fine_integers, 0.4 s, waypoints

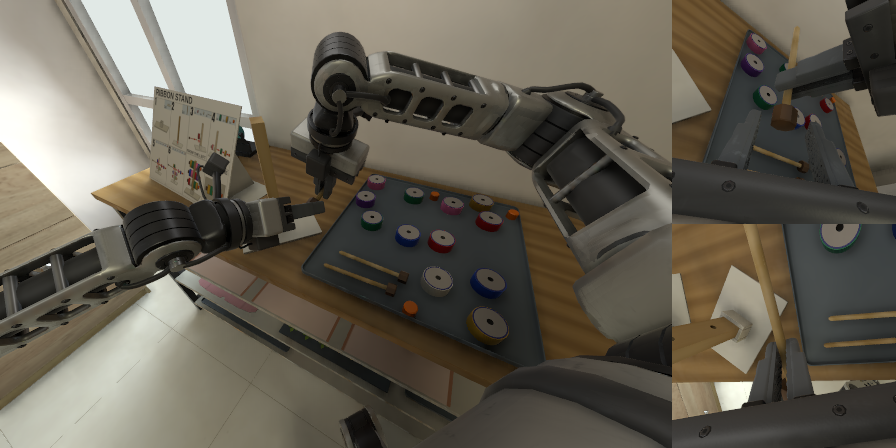R 463 -153 176, 34 0 -94, -71 -66 -26, 7. L 428 -108 167, 36 -87 -35, -72 -49 49, 46. Base. Head -23 42. Camera 117 -33 415, 69 -29 -67, -39 -92 0
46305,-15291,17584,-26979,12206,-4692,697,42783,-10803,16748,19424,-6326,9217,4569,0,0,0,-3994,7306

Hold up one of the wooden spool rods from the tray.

46300,-15284,17595,-26977,12203,-4690,23,43243,-11368,16896,19423,-6314,9232,4569,-12,0,3,-3996,7306
